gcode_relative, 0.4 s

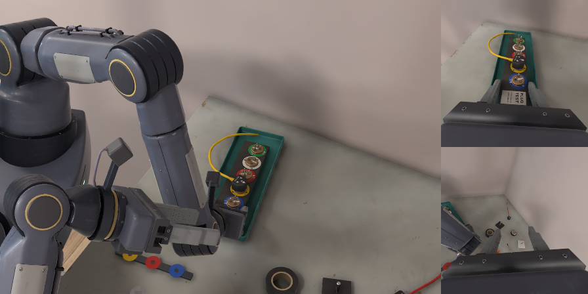R 464 -160 364, 80 36 -48, 57 -70 42, 59. L 452 128 34, 11 78 -62, 99 -14 0, 59. Base. Camera 593 -661 1079, -13 67 -73, 98 19 0

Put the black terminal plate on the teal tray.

T1 G91 G1 X0.2 Y0.0 Z-0.1
T2 G91 G1 X0.2 Y-0.8 Z-10.7 A0.0 B0.0 C0.1 S54.4
